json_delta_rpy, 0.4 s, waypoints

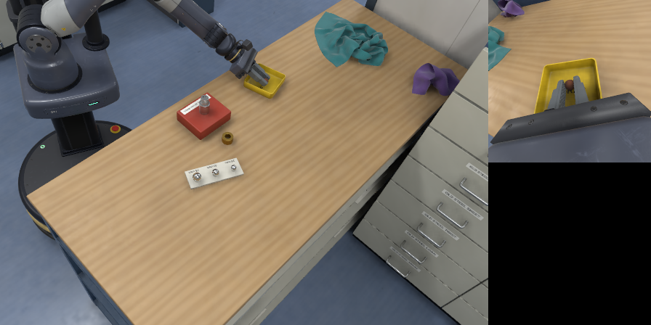R 278 638 873, 55 63 -55, 75 -66 0, 18. Camera 1183 64 1883, -50 30 -81, 39 92 10

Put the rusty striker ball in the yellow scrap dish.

{"arm": {"position": {"x": -0.4, "y": 0.1, "z": -5.3}, "grip": 0.08}}
